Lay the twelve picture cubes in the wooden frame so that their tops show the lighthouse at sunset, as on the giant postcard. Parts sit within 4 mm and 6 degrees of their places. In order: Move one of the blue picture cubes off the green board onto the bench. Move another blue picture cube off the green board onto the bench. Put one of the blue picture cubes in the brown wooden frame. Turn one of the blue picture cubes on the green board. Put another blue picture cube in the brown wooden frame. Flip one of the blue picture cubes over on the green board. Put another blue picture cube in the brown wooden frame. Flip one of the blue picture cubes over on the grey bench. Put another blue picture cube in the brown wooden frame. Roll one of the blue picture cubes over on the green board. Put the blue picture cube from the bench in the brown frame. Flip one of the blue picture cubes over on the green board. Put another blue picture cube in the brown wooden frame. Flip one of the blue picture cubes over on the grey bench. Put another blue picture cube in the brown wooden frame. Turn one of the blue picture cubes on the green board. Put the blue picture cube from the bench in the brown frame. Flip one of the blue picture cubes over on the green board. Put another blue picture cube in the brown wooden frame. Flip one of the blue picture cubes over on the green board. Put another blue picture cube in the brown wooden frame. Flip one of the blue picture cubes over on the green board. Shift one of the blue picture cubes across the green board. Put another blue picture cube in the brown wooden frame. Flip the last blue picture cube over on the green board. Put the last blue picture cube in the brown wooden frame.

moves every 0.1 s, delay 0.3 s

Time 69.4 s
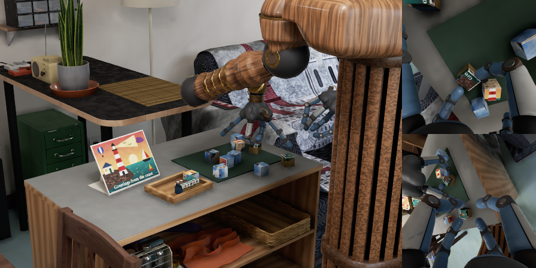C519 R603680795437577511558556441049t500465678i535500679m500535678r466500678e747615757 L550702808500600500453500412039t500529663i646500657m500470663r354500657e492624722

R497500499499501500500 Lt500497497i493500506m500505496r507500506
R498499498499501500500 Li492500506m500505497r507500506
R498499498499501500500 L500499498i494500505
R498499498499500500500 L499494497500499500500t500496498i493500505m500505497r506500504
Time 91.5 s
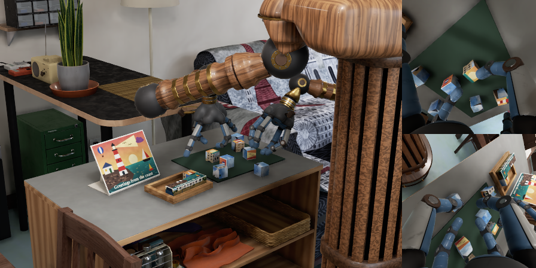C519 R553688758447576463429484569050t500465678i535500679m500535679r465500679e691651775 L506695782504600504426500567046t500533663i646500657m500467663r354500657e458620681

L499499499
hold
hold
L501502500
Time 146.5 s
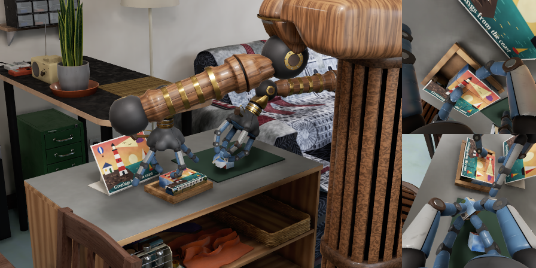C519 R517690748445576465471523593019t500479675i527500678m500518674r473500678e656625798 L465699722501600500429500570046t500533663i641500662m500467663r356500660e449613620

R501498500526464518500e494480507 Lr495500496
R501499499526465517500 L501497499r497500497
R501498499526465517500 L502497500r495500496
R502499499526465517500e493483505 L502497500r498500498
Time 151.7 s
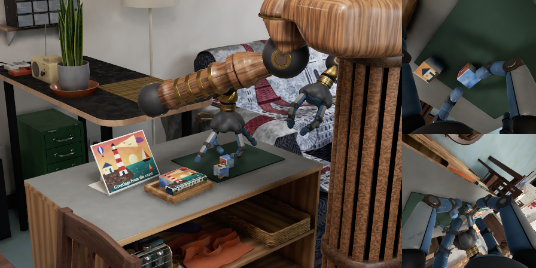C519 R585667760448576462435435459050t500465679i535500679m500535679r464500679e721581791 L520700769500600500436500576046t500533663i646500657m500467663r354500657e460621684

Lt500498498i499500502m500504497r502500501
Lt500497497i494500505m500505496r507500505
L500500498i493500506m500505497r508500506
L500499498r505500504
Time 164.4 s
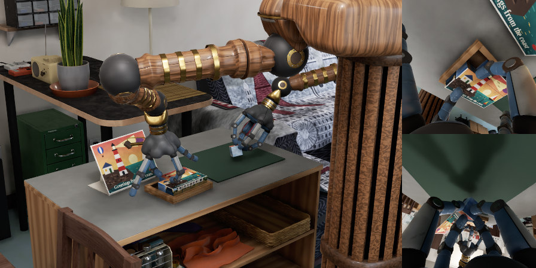C519 R533694783442575468524478405035t500473678i517500674m500527678r482500674e675612802 L466698708511599510429501570046t500532663i646500657m500467663r358500661e446583607

R502511499503495503500t500499500i501500500m500501500r499500500 L504492503503500499500r497500497
R502505500501499501500t500499500i502500500m500502500r498500500 L511483510506501497500
Rt500498499i503500500m500502499r497500500 L520476520511502496500r496500496e503503490
Rt500497499i504500500m500502499r496500500 L530473530517503494500r497500497e505511486
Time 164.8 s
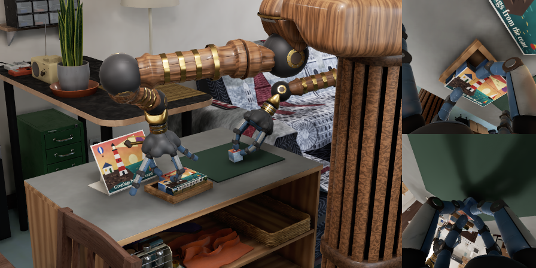C519 R533699783442574467548499412037t500472679i517500674m500528678r483500674e674616800 L466697709511599511429500570046t500532663i646500657m500467663r358500661e446583607

Rt500495500i510500502m500505500r490500502 L536472536522504492500r497500497e508522483
Ri512500504r488500504 L539471540524504491500r497500497
R502495500501501500500t500497501i511500504m500504501r489500504e498493503 L540471542524504492500r497500497
R505488503501502499500i508500503r492500503 L541474543522503494500r497500497
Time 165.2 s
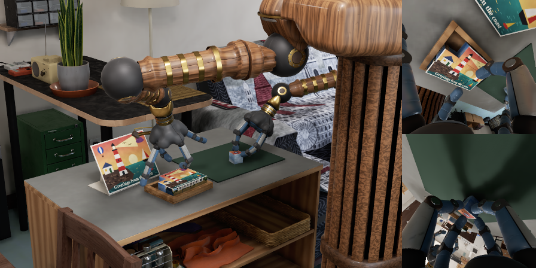C519 R533700783441574467548500413040t500470678i520500674m500530678r480500674e675618800 L474688718517595526431493572046t500532663i646500657m500467663r359500662e448584602

R510476510502505498500 L540481543516503498500r497500497
R519462520505510497500i503500501r497500501 L541493543506503503500r497500497
R526457527507514496500e523451509 L539504541496503507500r496500497e487524566
R530464532508517496500 L534512535489502510500e492530574
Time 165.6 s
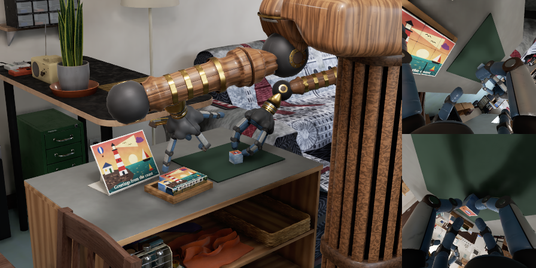C519 R534697784442575470546500411049t500465679i533500678m500535678r467500678e675615801 L493674739529577556434474570046t500532663i646500657m500467663r361500664e451598598

R531472533508518496500 L528516530486501512500e500534579
R530478531508517498500 L524516526485501513500r495500496e505528580
R529482529508516499500 L523515523485502512500r495500496e505509580
R528483529508516500500 L522515522486502511500r496500496
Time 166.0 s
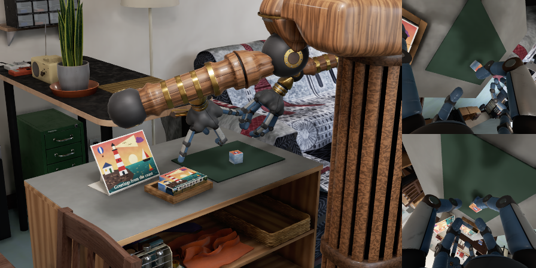C519 R543682796441580489529508404050t500465679i535500679m500535678r465500678e685596804 L506676754525583550439473575046t500532663i646500657m500467663r361500663e447609623

R527484529508517501500 L522516523486501511500
R528485530508517502500 L522516523485501511500r497500497
R528484530508516502500 L522515523485502511500r497500497
R526485527508515503500 L522515524485502511500
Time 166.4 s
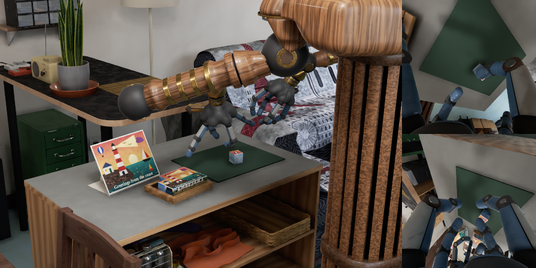C519 R557673812443581516501520402050t500465679i535500679m500535678r465500678e698591801 L516685766509596527446482582046t500532663i646500657m500467663r357500660e449615657

R524486525508514504500 L522516524485502510500
R520489521507512503500 L520514520488502509500
R514492514505508502500 L514509513491502507500r497500497
R506495506503505502500 L507505506495501504500
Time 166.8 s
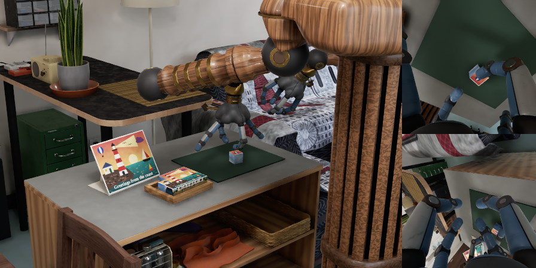C519 R569666826446575538477530408050t500465679i535500679m500535678r465500678e709596796 L525693776494600504450494586046t500532663i646500657m500467663r358500661e459610691

R501497501
Lr497500497
hold
L500499499r497500497
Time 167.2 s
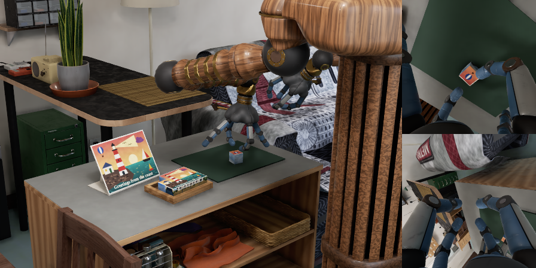C519 R575663833448571548466534412050t500465679i535500679m500535678r465500678e714601792 L530696781486599492452500588046t500532663i646500657m500467663r359500662e471609709

Lr494500494
hold
L499500499
hold
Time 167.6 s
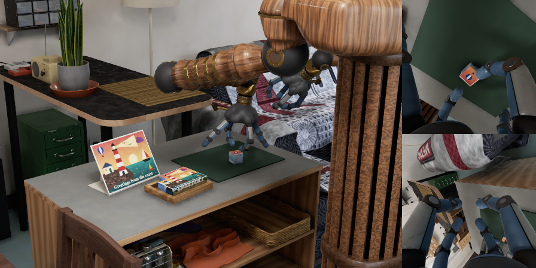C519 R574663833448571548466535413050t500465679i535500679m500535678r465500678e714601791 L530696781486599492452500588046t500532663i646500657m500467663r361500663e471609709

hold
L499499498
hold
hold
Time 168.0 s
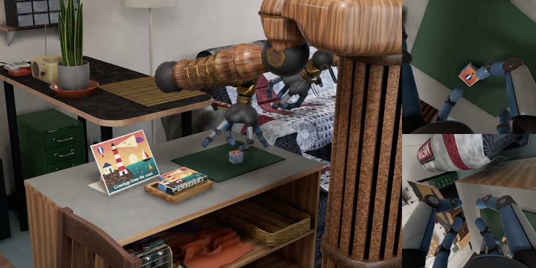C519 R574663833448571548466535413050t500465679i535500679m500535678r465500678e714601791 L530697781486599492452500588046t500532663i646500657m500467663r360500663e471609709

L500502499
L499505499
L499509499
L499512499t500498500m500504500
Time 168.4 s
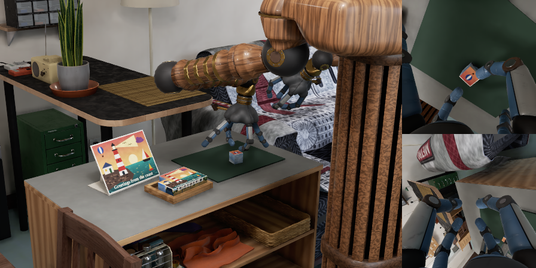C519 R574663833448571548466535413050t500465679i535500679m500535678r465500678e714601791 L529697781486599492452500588046t500532663i646500657m500467663r360500663e471609709

L500510498500499499500t500493500m500505500
L500506498t500492500m500505500
L500502499501500500500m500505500
Lt500499500m500502500
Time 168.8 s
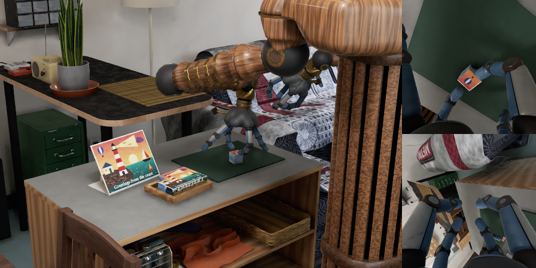C519 R574663833448571548466535413050t500465679i535500679m500535678r465500678e714601791 L529701781486599492452500588045t500532663i646500657m500467663r360500663e472611709

Lt500498498i498500502m500504497r495500496
Lt500497497i493500506m500505496r498500498
Lr501500500
L499499498t500496498i492500506m500505498r503500502
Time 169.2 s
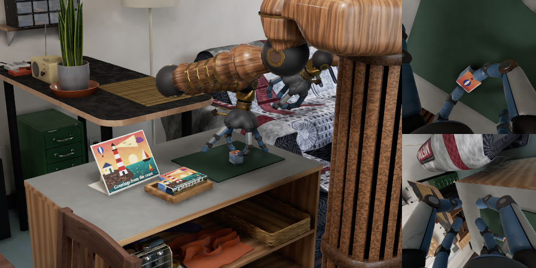C519 R574663833448571548466535413050t500465679i535500679m500535678r465500678e714601791 L529702781486599493451500587035t500526664i646500657m500472664r360500663e472612709

L498493497500499500500i492500506r501500501
L496485496501496500500i492500506r499500499e495492498
L491474491502488500500t500496498i492500505m500507497r499500499e488490491
L484467484504478500500i492500505m500508496r501500501e481492480
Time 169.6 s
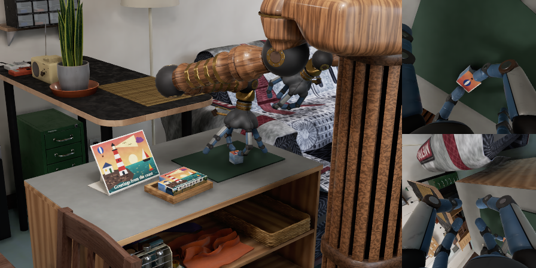C519 R574663833448571548466535413050t500465679i535500679m500535678r465500678e714601791 L529702781486599492451500587033t500525663i638500664m500472662r365500667e472612709

L474470476506468499500t500495497i493500504m500509495r506500504e476499467
L468479471506460499500t500494496i492500505r507500505e474508456
L465490467506455498500i491500505e477516450
L464497467506453498500i492500504r506500503
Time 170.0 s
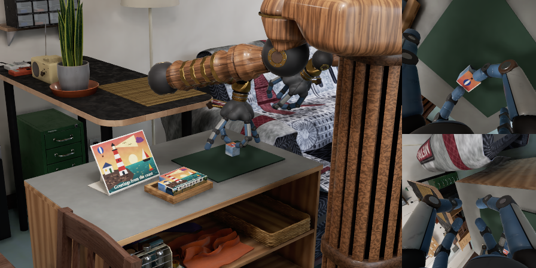C519 R574663833448571548466535413050t500465679i535500679m500535678r465500678e714601791 L524690776488599495431496572033t500525663i628500670m500473663r364500666e467609703

L464500467505453498500
L464500466504453498500i496500502r504500502
L464500467504453497500r506500503
L464500467504453497500r507500504e499522445
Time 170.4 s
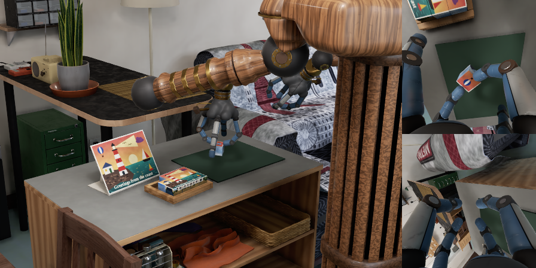C519 R574663833448571548466535413050t500465679i535500679m500535678r465500678e714601791 L509687763493600499401494512033t500525663i619500676m500473663r373500672e456614681

L465500467503453496500e503521448
L465500467502453495500
L465500467501453495500e508518452
L464499467501453495500e503503455
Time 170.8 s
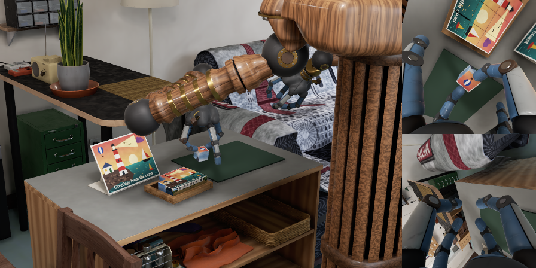C519 R574663833448571548466535413050t500465679i535500679m500535678r465500678e714601791 L494687749498600503418500443033t500525663i616500677m500473663r380500675e454626654

L464499467500453495500e506505457
L465499467499453494500e515515461
L466500468499454493500e512507463
L466500469499455493500e508499465
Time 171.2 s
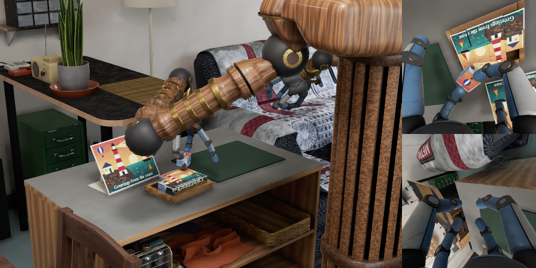C519 R574663833448571548466535413050t500465679i535500679m500535678r465500678e714601792 L480687736503600506469507405033t500525663i616500677m500473663r382500676e457632631

L469500471498460494500e510504472
L475501476498467495500e512510481
L483504484498477497500e510509489
L490506490499486498500e507507495
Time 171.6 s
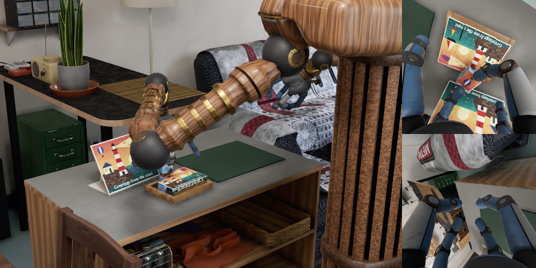C519 R574663833448571548466535413050t500465679i535500679m500535678r465500678e714601792 L463687721509599510546504411033t500525663i616500677m500473663r382500676e462636613

L497505496e503504499
Le500501501
L501499499500500501500
hold
